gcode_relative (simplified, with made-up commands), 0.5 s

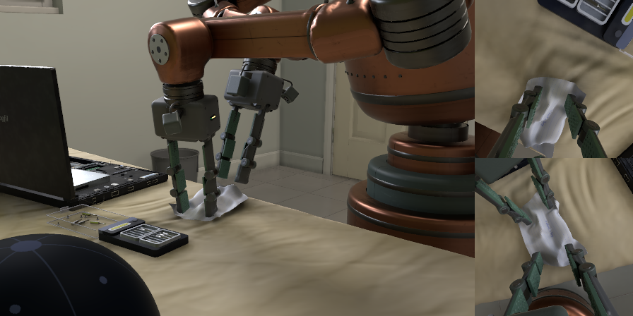R 493 108 581, 30 17 -94, 50 -87 0, 42. L 574 173 544, -11 -13 -99, 79 -62 0, 42. Camera 713 1048 815, -23 -95 -22, -97 24 0

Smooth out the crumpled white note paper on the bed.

T1 G91 G1 X-0.1 Y0.1 Z-31.1 A-0.1 B0.0 C0.0 S47.7
T2 G91 G1 X0.4 Y0.7 Z0.1 A0.1 B-0.4 C-0.1 S47.4
